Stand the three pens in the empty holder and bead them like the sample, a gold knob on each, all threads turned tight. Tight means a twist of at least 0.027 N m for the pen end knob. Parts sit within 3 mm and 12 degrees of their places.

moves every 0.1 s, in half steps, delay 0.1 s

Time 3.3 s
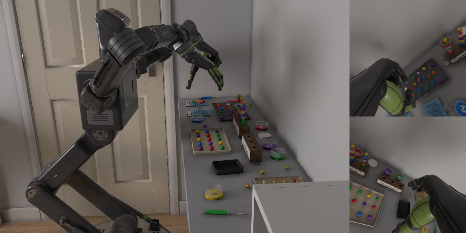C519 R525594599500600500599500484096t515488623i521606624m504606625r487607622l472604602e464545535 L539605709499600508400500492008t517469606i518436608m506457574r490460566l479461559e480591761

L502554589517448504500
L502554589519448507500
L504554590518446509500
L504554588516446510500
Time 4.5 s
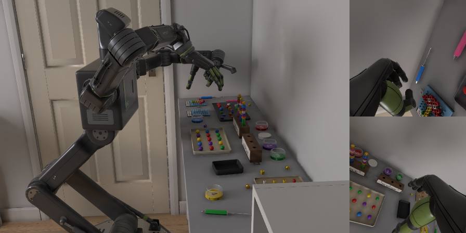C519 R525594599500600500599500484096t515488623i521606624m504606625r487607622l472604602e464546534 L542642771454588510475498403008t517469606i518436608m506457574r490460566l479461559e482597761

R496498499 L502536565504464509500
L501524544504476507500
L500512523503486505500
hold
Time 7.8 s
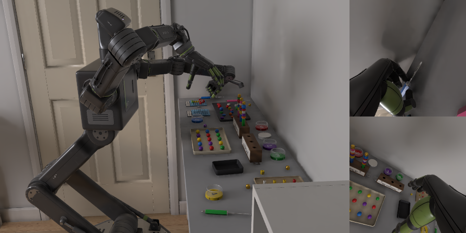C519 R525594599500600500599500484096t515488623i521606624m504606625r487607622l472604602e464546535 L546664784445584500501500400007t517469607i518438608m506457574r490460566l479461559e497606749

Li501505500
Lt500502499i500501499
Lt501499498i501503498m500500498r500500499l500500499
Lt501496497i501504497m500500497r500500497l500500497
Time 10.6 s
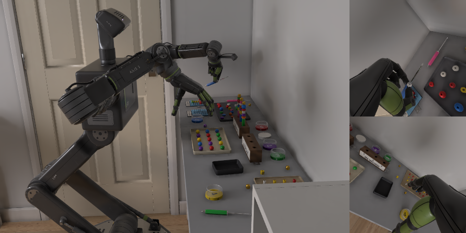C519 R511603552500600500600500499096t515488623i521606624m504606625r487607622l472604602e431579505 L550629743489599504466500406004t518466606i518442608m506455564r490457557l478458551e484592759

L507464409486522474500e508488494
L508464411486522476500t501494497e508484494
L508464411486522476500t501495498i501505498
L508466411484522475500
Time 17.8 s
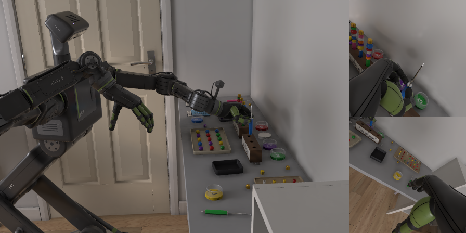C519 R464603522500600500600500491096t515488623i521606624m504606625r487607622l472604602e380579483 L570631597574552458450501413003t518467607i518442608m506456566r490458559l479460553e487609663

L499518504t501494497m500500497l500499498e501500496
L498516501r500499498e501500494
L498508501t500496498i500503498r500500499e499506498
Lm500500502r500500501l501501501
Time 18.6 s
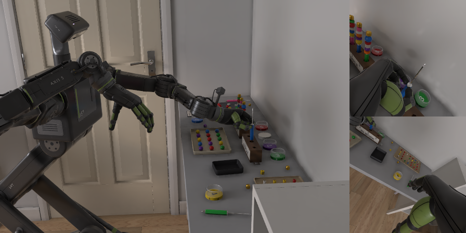C519 R463603523500600500600500491096t515488623i521606624m504606625r487607622l472604602e380579483 L571636597575552458450502413003t518467607i518442608m506456566r490458558l479459553e487611662

hold
hold
L497498503
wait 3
L500504502
L500510502
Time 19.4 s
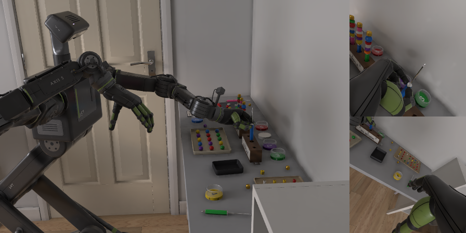C519 R463603523500600500600500491096t515488623i521606624m504606625r487607622l472604602e380579483 L571636597575552458450502413003t518467607i518442608m506456566r490458559l479459553e487611662

L498516501
L498520501
L499522504
L499522504
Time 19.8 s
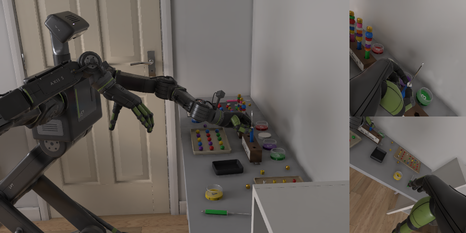C519 R463603523500600500600500491096t515488623i521606624m504606625r487607622l472604602e380579483 L571640597574552458450502413003t518466607i518442608m506456566r490458559l479459553e486613662

L498518501e495522495
L498510501e495522495
L498504501
hold
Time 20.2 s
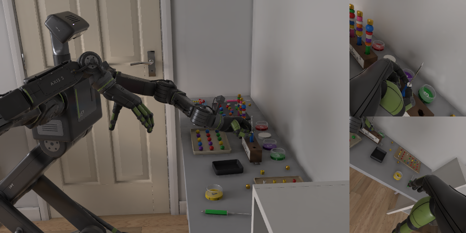C519 R463603523500600500600500491096t515488623i521606624m504606625r487607622l472604602e380579483 L571645597574552458450502413003t518467607i518442608m506456566r490458559l479459553e485617661

hold
L499498504t500497499i500503499r500500501
Lt500499500i500501500r500500501
Lt500501500i500499500r500500499
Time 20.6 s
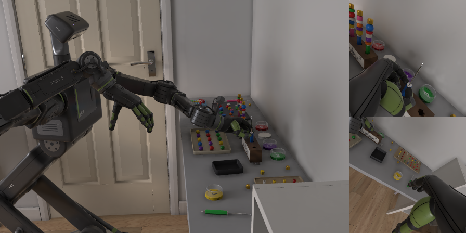C519 R463603523500600500600500491096t515488623i521606624m504606625r487607622l472604602e380579483 L571645597575552458450502413003t518467607i518442608m506456566r490458559l479459553e485617661

Lt500504501i500497500r500500499
Lt500506501i499494499
Lt500505500i499493500m500501503r500501503l500501502
Lt500503499m500501505r500501505l501502503
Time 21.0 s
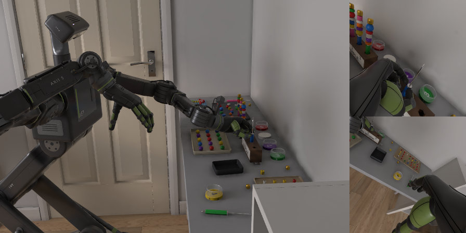C519 R463603523500600500600500491096t515488623i521606624m504606625r487607622l472604602e380579483 L571645597575552458450502413008t517470607i518439608m506456567r490458558l479459553e485617661

Lm500500506l501502503
L495496503i500499500m500500504r500500504l501501503
L483496508m500500503l500500502
L471492515r500500502e497512526
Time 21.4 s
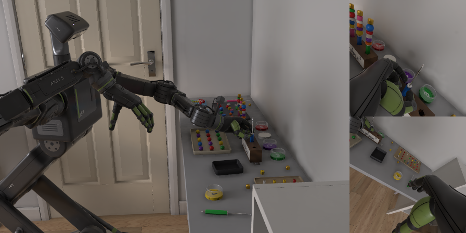C519 R463603523500600500600500491096t515488623i521606624m504606625r487607622l472604602e380579483 L571645597575552458450502413013t518473606i517434608m506456573r490459564l479462557e485617662

L463482524l500500501e494520538
L458470526l500500501e498508539
L461452523r500500501e504486534
L469438517l500499501
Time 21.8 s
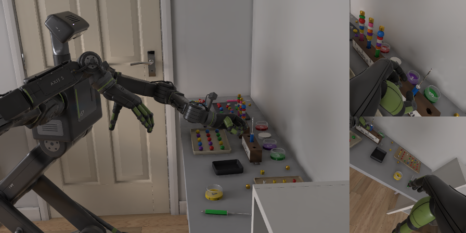C519 R463603523500600500600500491096t515488623i521606624m504606625r487607622l472604602e380579483 L563641601575552458450502413013t518473606i517433608m506457574r490459565l479462559e485620669

L478444513
L485462509
L492480506
L497492503
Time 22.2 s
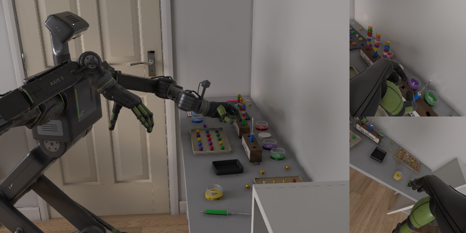C519 R463603523500600500600500491096t515488623i521606624m504606625r487607622l472604602e380579483 L558630604575552458450501413013t518473606i517433608m506457574r490459566l479461560e486616674

hold
hold
hold
R497488503e500490500 L500488502e500488498
R498470501e500474500 L500472502e500472498
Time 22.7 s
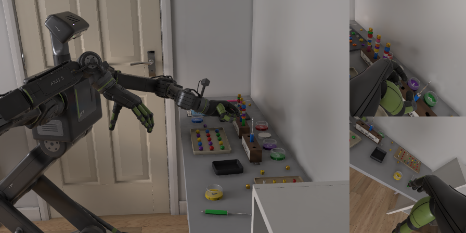C519 R463603523500600500600500491096t515488623i521606624m504606625r487607622l472604602e380579483 L558630604575552458450502413013t518473606i517433608m506457574r490459566l479461560e486615674

R500454502e500460500 L498456501e500458498
R499450504e502456500 L498450501e500456498
R497450503e502456500 L500450502e500458498
R498454501e500458500 L500454502e500458498
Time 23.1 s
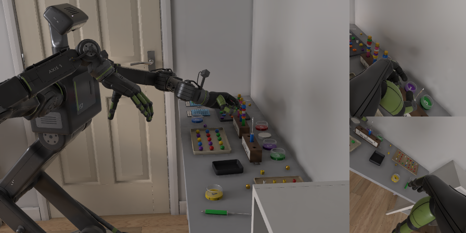C519 R463593523500600500600500491096t515488623i521606624m504606625r487607622l472604602e380572483 L558620604575552458450502413013t518473606i517433608m506457574r490459566l479461560e486607674

R500464502e498462500 L497464503e500462500
R499482504e498474500 L497482503e498474500
R497494503
hold
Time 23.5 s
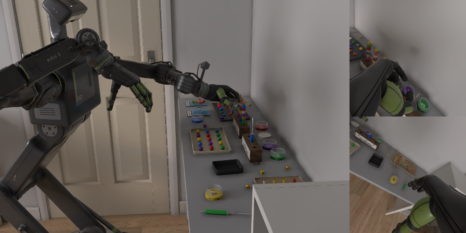C519 R463587523500600500600500491096t515488623i521606624m504606625r487607622l472604602e380564483 L558614604575552458450502413013t518473606i517433608m506457574r490459566l479461560e486599674

hold
hold
hold
Rm500497500 L500496502
Ri498500500m500480498r500487501l500497502
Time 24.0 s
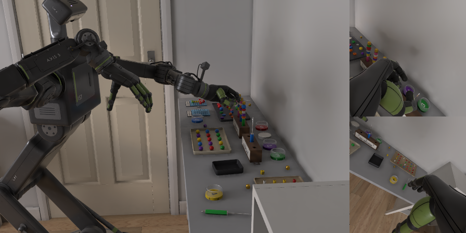C519 R463587523500600500600500491096t515488623i521606624m504606625r487607622l472604602e380564483 L558614604575552458450502413013t518473606i517433608m506457574r490459566l479461560e486599674

Ri496500500m500453483r500460494l502476507
Ri495500500m502445459r502439468l506444494
Rm503462454r503450451l507440465
Ri498500500m502485468r502476457l504463454
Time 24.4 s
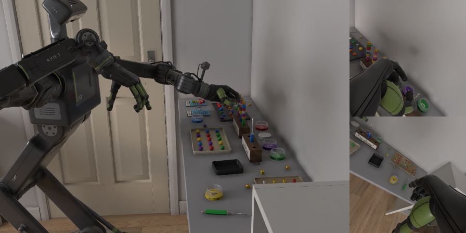C519 R463587522500600500600500491079t515488623i517606624m504558607r487563613l474575609e380564483 L558614604575552458450502413013t518473606i517433608m506457574r490459566l479461560e486599674

Rr501495479l501492468
Rl500501486
Rm500500499r500501495l501501494
L489496512503506503500
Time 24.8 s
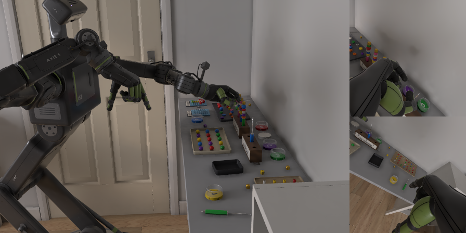C519 R463587523500600500600500491072t515488623i515605624m506543575r490539571l478539563e380564483 L558614604575552458450502413013t518473606i517433608m506457574r490459566l479461560e486599674

Rr500500498 L478494523506514508500
Rr500500499 L464490542511526515500
L450484559515536520500
L439480569521544524500
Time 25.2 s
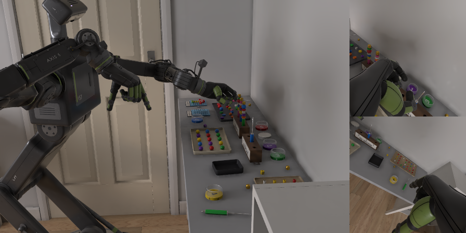C519 R463588522500600500600500491072t515488623i515606624m506543574r490540567l479539559e380564483 L553614609566559453441503419013t518473606i517433608m506457574r490459566l479461560e485598683

L432478571525548525500e460460614
L430478573527550523500e451456609
L430478573529552522500e446456598
L431478569530550518500
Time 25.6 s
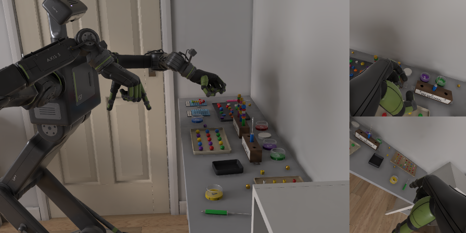C519 R463587523500600500600500491072t515488623i515606624m506543574r490540567l479539559e380563483 L538610624537577448416503445013t518473606i517433608m506457574r490459566l479461560e477590707

L430480571533550515500
L431478569532552510500
L428480570535552509500
L427480568536550505500
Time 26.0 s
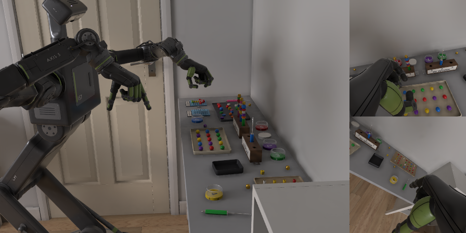C519 R463587523500600500600500491072t515488623i515606624m506543574r490540567l479539559e380564483 L522607640510591461402502481013t518473606i517433608m506457574r490459566l479461560e464583724

L425482565535550501500
L430484563533548498500
L436484558532544496500
L447486544526536496500
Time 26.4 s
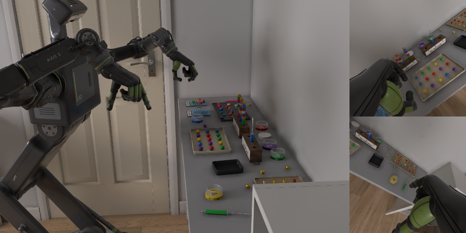C519 R463587523500600500600500491072t515488623i515606624m506543574r490540567l479539559e380564483 L506604656499599485402502519013t518473606i517433608m506457574r490459566l479461560e451580735

L465492530517524498500
L481496516509512498500
L494498507
hold
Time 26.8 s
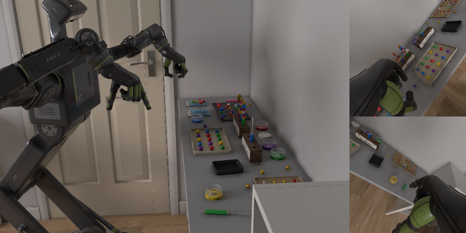C519 R463587523500600500600500491072t515488623i515606624m506543574r490540567l479539559e380564483 L498602664500600500407500538013t518473606i517433608m506457574r490459566l479461560e443579739

hold
hold
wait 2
L499500498
hold
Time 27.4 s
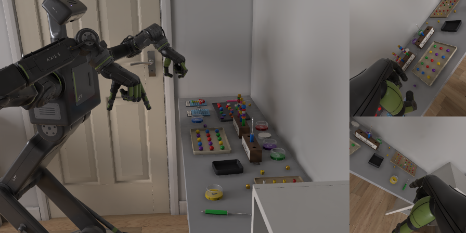C519 R463587523500600500600500491072t515488623i515606624m506543574r490540567l479539559e380564483 L498602664500600500407500538013t518473606i517433608m506457574r490459566l479461560e443579739

hold
L500498500
B501501505
B504502516
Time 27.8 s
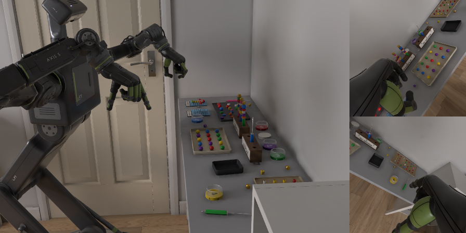C519 R463587523500600500600500491072t515488623i515606624m506543574r490540567l479539559e380564483 L498603664500600500407500538013t518473606i517433608m506457574r490459566l479461560e443579739

B509504531
B513506545
B515508556
B517510564
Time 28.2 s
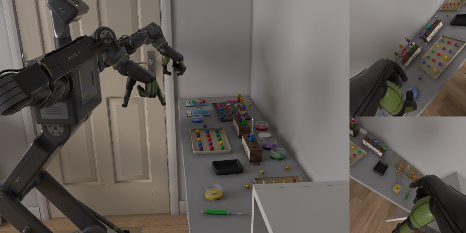C519 R477587533501600500600499502072t515488623i515606624m506543574r490540567l479539559e395564484 L496602676500600500404500527013t518473606i517433608m506457574r490459566l479461560e436579744

B519511568
B519511571
B518511571
B517510565
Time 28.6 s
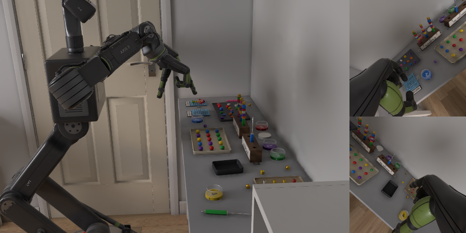C519 R503587558500600500597500524072t515488623i515606624m506543574r490540567l479539559e431564492 L490603702500600500400500506013t518473606i517433608m506457574r490459566l479461560e417579755

B516508558
B513507548
B510505536
B506503522
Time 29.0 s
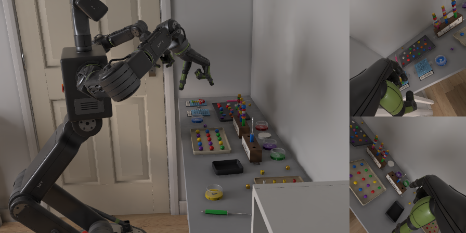C519 R518587580500600500592500540072t515488623i515606624m506543574r490540567l479539559e461564505 L482603721500600500401500489013t518473606i517433608m506457574r490459566l479461560e399579760

hold
hold
hold
hold
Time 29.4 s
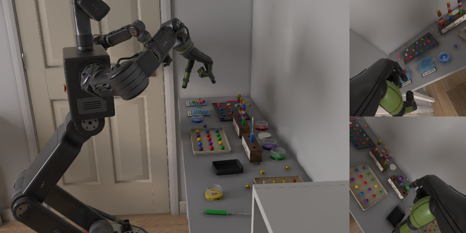C519 R519587584500600500591500542072t515488623i515606624m506543574r490540567l479539559e467564508 L480602723500600500401500487013t518473606i517433608m506457574r490459566l479461560e395579761

hold
hold
hold
hold
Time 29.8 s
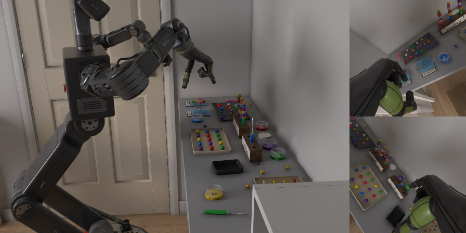C519 R520587584500600500591500542072t515488623i515606624m506543574r490540567l479539559e466564508 L480603723500600500401500487013t518473606i517433608m506457574r490459566l479461560e395579761

R499500498500502500500t500501500i500499500
R500508485498510500500t500512501i500489501
R502520469494522499500t500512501i500488501
R505534450490536498500t500513499i500485495
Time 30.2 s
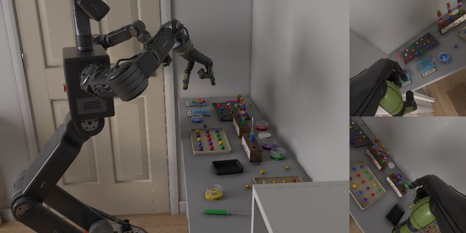C519 R520589581501600499593500537061t515495624i515598625m506543574r490540567l479539559e466564508 L480603723500600500401500487013t518473606i517433608m506457574r490459566l479461560e395579761

R505544433486548498500t500511493i500486487
R507552425486554498500t500513486i500486484
R508554421484558498500t501511484i501489488
R509556418483560502500t501511489i501490495
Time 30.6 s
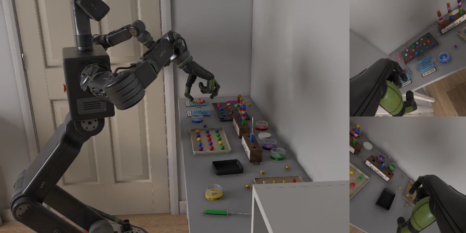C519 R521600566499599489600501500034t516512614i516578610m506543574r490540567l479539559e464570505 L480603723500600500401500487013t518473606i517433608m506457574r490459566l479461560e395579761

R509556418483560504500t501512495i501491499
R511558418483560504500i501490500
R511558416484560506500t501510500i501495500
R511556416485560509500t501506500i501496500e509496504
